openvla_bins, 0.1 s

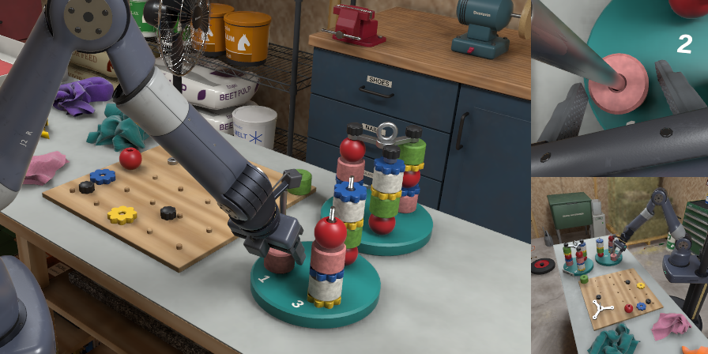R 24 129 1193, 26 48 84, 88 25 -41, 71. Base. Camera 719, 4 -89 -45

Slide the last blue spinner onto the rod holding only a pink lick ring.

123 119 115 128 128 128 164 128 128 128
